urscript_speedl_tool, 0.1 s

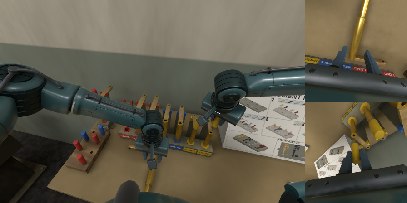R 241 352 317, 28 91 30, -73 0 68, 20. L 0 490 243, 1 100 0, -97 1 23, 45. Base. Camera 570, 0 64 77, 100 0 0

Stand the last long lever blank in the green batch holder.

speedl(in_tool([0.000, 0.000, 0.000, 0.00, 0.00, 0.00]), a=5) # right
rq_move(255) # right
speedl(in_tool([-0.001, -0.002, 0.006, 0.00, 0.00, 0.00]), a=5) # left
rq_move(151) # left
set_base([0.000, 0.000, 0.00])
